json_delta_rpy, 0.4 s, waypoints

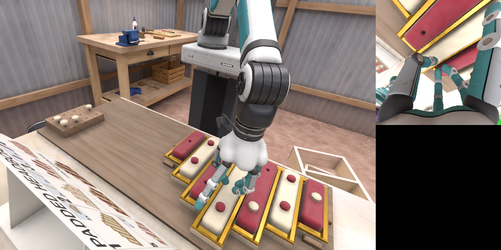R 620 371 113, 0 1 -100, 1 100 1, 15, tips 0 -15 145, 108 -35 133, 9 12 146, -10 13 145, -105 -34 136. Base. Camera 961 424 474, -73 -41 -54, -54 84 9

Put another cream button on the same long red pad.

{"arm": {"position": {"x": 15.9, "y": -149.4, "z": 0.6}, "rotation": {"roll": -0.2, "pitch": 0.1, "yaw": 0.0}, "grip": 0.18, "thumb": {"thumb_x": 0.0, "thumb_y": -6.9, "thumb_z": 1.6}, "index": {"index_x": 4.6, "index_y": -1.5, "index_z": -3.3}, "middle": {"middle_x": 3.6, "middle_y": 5.8, "middle_z": 1.5}, "ring": {"ring_x": -3.6, "ring_y": 5.2, "ring_z": 1.6}, "little": {"little_x": -7.8, "little_y": -2.9, "little_z": -6.3}}, "base": {"forward": -0.1, "left": -0.1, "turn_left": 0.0}}
